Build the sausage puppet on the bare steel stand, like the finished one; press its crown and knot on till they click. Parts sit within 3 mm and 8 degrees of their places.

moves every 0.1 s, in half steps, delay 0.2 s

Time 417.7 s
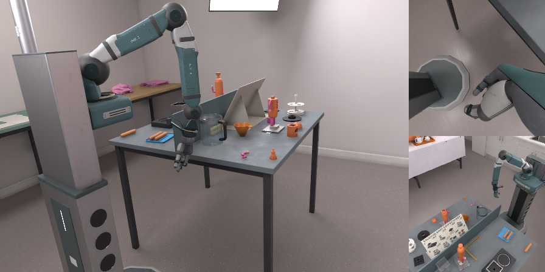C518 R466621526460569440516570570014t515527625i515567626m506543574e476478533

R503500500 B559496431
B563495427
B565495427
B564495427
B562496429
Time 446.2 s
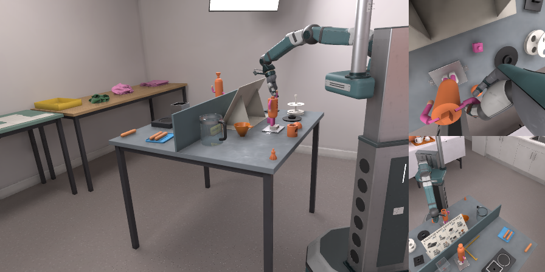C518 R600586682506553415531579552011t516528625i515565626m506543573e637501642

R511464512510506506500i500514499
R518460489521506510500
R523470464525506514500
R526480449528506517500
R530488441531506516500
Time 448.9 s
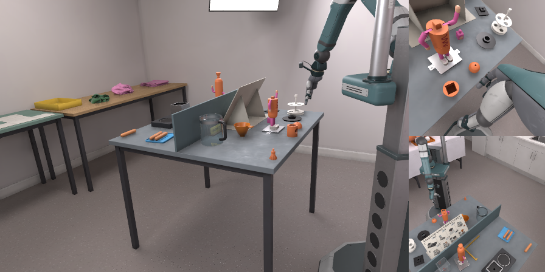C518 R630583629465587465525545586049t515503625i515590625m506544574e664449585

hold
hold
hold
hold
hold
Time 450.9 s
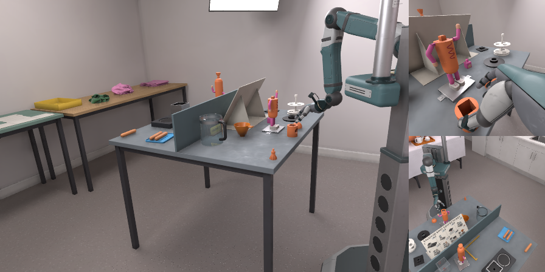C518 R619609635430570517524500597049t515503625i515590625m506544574e649487601

R486536504
R487532502500498500500
R487528502500498500500
R490524502500498500500
R494514500
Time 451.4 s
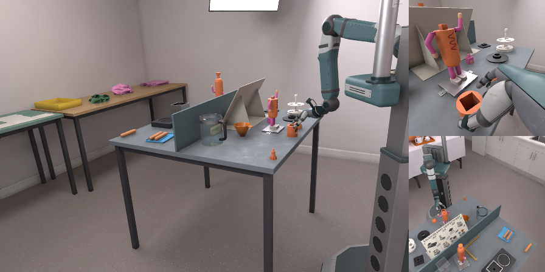C518 R616617636430570516522500598049t515503625i515590625m506544574e647494603

hold
hold
Rt500504500i500494500
hold
Rt500504500i500494500
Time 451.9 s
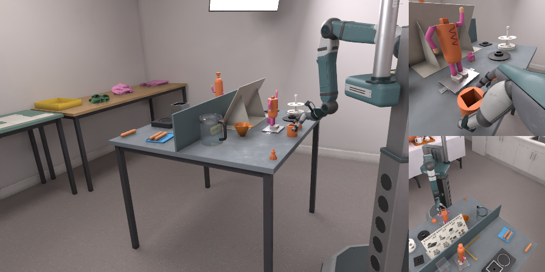C518 R614620636430569515521500598049t515503625i515590625m506544574e646497603

Rt500504500i500494500
Ri500494500
Rt500503500i500495500
Rt500503500i500495500
Rt500504500i500499500
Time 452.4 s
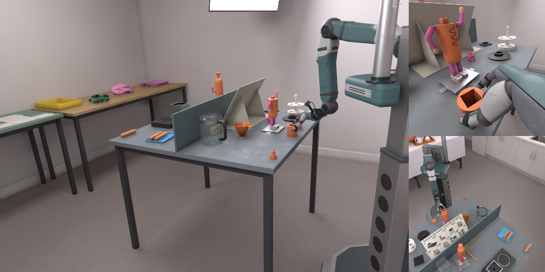C518 R615620636430569515521500598038t516509625i515579625m506544574e646497603

Ri500495500
Rt500514499i501486498m500500497
Rt501524497i502476495
Rt502526496i503475494m500500497
Rt502529494i504473493m500500497
Rm500500497
Ri503473493m500500497
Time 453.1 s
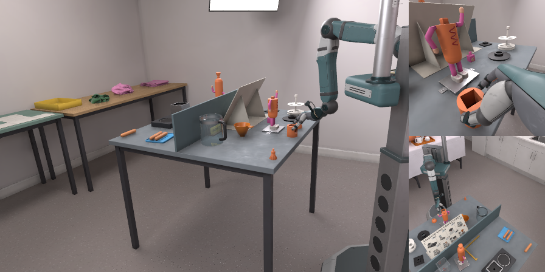C518 R615620636430569515521500598033t515512625i515576625m506544571e646497603

Rt502527495m500500497
hold
R500496500m500500497
R500478500
R500456497m500500497
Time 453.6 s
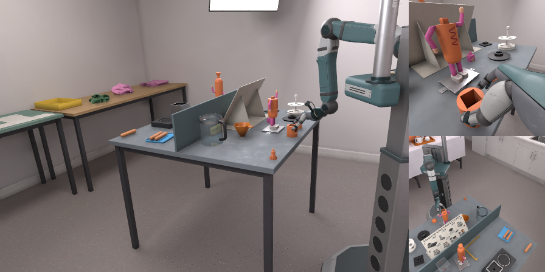C518 R615619636430569515521500598033t515512624i516576625m506544567e646497603

R489444485500496500500
R477442469500492500500
R460446449500486500500m500501499
R446450434500480500500
R441452427500478500500
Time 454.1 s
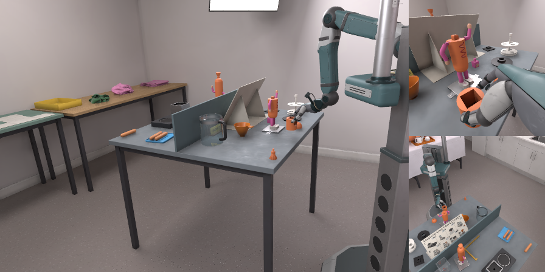C518 R611607632429569512517500599033t515512624i515576625m506544563e646486599

R440454426500478500500
R440454426499478502500
R438454425499478502500
R440454423497478500500
R444456427498478499500
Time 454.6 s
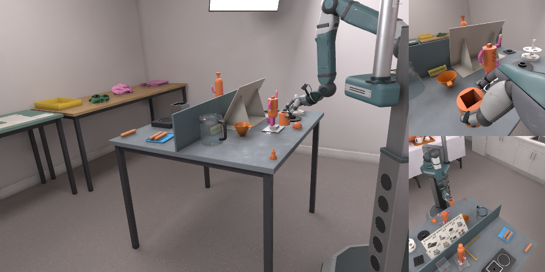C518 R596594612428570498497500600034t515512624i515576625m506545563e638472585

R455464442500482500500
R469476460499488502500
R482488479499494502500
hold
hold
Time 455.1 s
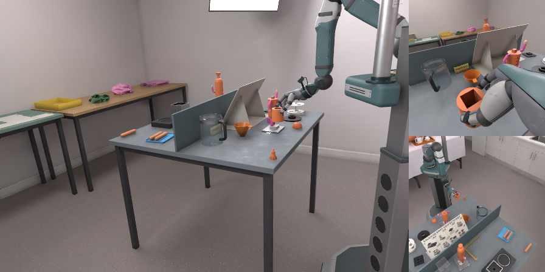C518 R584585596430570486482501598034t515512624i515576625m506545563e636462571

hold
hold
B506500493
B515500479
B526499465
R502502507 B535499454
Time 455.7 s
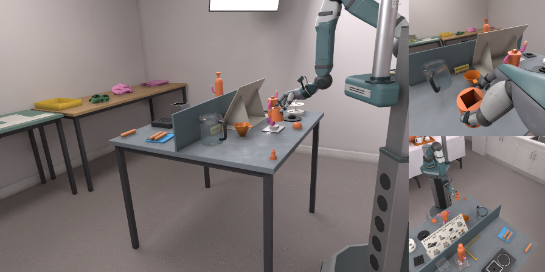C518 R585584599429570488483501599034t515512624i515576625m506545563e636462572

B543498446
B548498437
R503500503 B551497431
B551497429
B550497431
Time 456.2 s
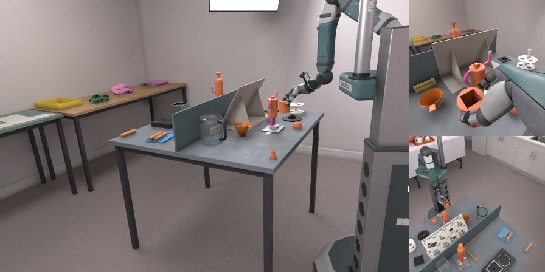C518 R606585642428570502504501600034t515512624i515576625m506545563e648462601

B546497437
B540498444
R500498497 B533498456
B524499468
B513499483
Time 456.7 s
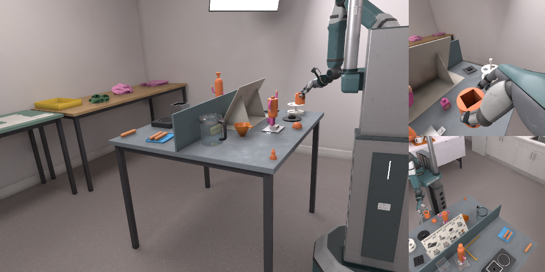C518 R641585684431570520528501596034t515512624i515576625m506545563e673462635

R498498496
hold
hold
hold
hold
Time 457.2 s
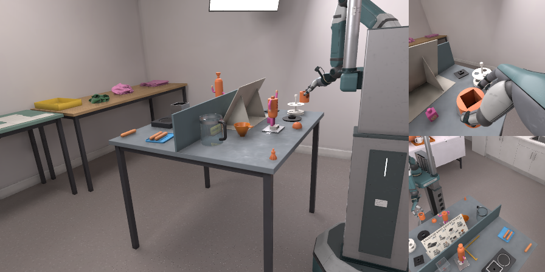C518 R647584690432570522532501595034t515512624i515576625m506545563e680462642

hold
hold
R500500500
hold
hold
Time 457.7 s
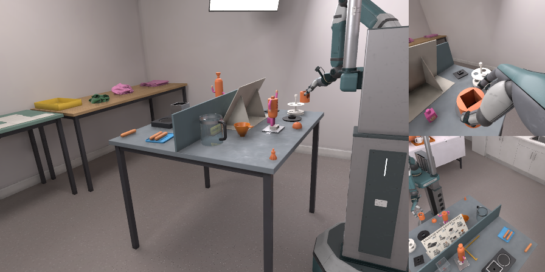C518 R648584690432570523533501595034t515512624i515576625m506545563e680462642

R483486498500496500500 B500500500
R462470498498492499500
R440454498498488499500
R425444495498484499500
R417440494498484499500
